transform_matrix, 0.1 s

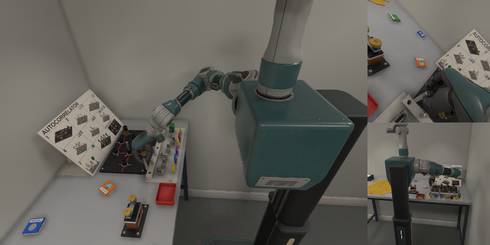R 460 -178 107, 0 0 -100, 97 25 0, 3, tips 15 38 124, 24 59 126, 6 52 124, -10 41 61, -21 40 55. Base. Camera 206 386 698, 10 -81 -57, -99 -9 -5
matrix: -0.249 0.968 0.005 0.460 0.968 0.249 -0.005 -0.178 -0.006 0.003 -1.000 0.107; gripper: 0.003; thumb: 0.015 0.038 0.124; index: 0.024 0.059 0.126; middle: 0.006 0.052 0.124; ring: -0.010 0.041 0.061; little: -0.021 0.040 0.055
base: 0.000 0.000 0.000

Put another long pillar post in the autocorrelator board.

matrix: -0.249 0.968 0.002 0.502 0.968 0.250 -0.004 -0.193 -0.004 0.001 -1.000 0.126; gripper: 0.000; thumb: 0.016 0.048 0.121; index: 0.022 0.052 0.123; middle: 0.006 0.050 0.123; ring: -0.010 0.041 0.058; little: -0.021 0.040 0.054
